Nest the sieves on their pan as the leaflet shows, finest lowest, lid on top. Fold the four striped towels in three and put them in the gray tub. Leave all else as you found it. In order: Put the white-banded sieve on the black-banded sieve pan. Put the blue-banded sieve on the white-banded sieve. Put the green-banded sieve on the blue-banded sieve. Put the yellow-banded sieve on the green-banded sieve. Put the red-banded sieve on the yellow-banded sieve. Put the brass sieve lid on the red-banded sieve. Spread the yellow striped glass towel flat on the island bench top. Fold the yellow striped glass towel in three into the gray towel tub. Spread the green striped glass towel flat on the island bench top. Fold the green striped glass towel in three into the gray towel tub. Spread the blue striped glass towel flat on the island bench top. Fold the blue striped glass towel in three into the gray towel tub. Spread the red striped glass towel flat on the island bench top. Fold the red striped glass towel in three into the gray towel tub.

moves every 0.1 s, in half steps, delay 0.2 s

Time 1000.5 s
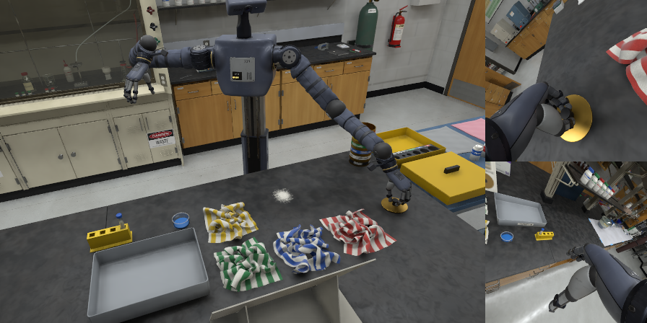C532 R387610575500600500452500412096t515488623i521606624m504606625r487607622l472604602e360590662 L650715509500600499438500578017t515472624i521440625m504439625r487443621l473442609e604646600

Lt500487496m501510496
hold
hold
L500494500
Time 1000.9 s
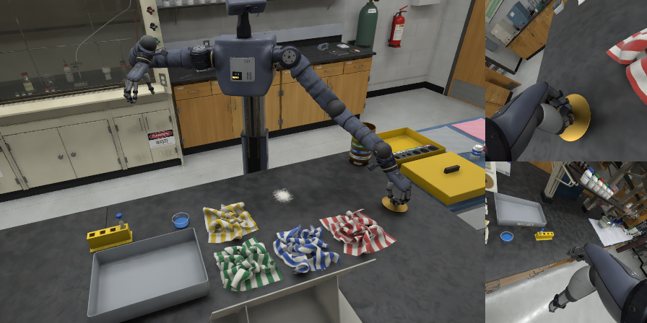C532 R387610575500600500452500412096t515488623i521606624m504606625r487607622l472604602e360590662 L650715509500600499438500578009t517465623i521442625m504440626r488446621l473444609e604646600

L500488500
L500478500
L500468500
L500464500
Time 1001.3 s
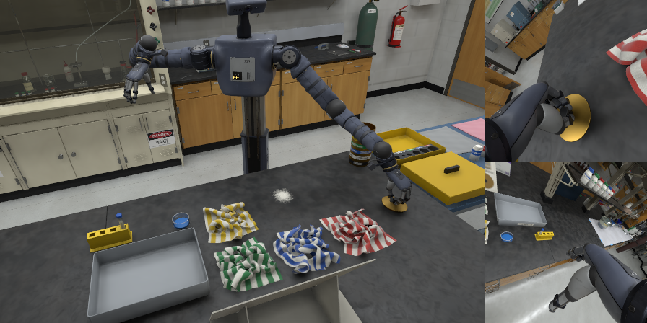C532 R387610575500600500452500412096t515488623i521606624m504606625r487607622l472604602e360590662 L650714509500600500438500578009t517465623i522443625m504440626r488446621l473444609e604646600

L500466502t499483494i499508497
L500474500t500480492i499510496m501510495
L500484500t500478491i499511495m501511495
hold
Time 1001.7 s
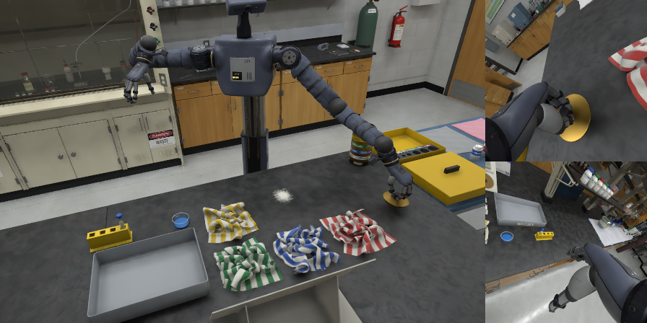C532 R387610575500600500452500412096t515488623i521606624m504606625r487607622l472604602e360590662 L650707509500600499438501578009t517465623i522443624m504440626r488446621l473444609e606646603

Lm500512495
hold
hold
L500488506
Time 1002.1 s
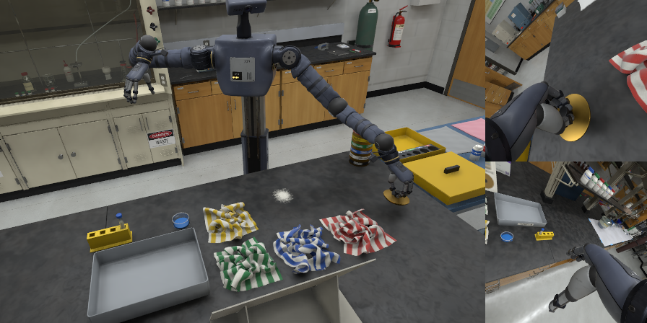C532 R387610575500600500452500412096t515488623i521606624m504606625r487607622l472604602e360590662 L650705509500600499438500578008t516464623i522443624m504440626r488446621l473444609e607645603

L497474512500500502500
L497454520t500479492i498511496m502515494r500502500l500502500
L496436530500498502500
L494426534498496502500
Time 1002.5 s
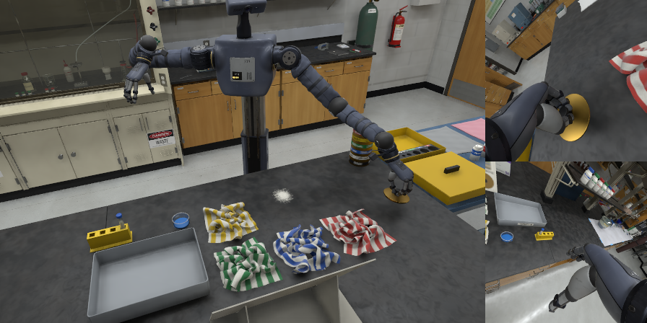C532 R387610575500600500452500412096t515488623i521606624m504606625r487607622l472604602e360590662 L650702510499600499438500578007t516464623i522444624m503440626r488446621l473444609e608645605

L493424536498498502500
L493424536500498504500
L493424536500496504500e525480536
L495426538500496502500
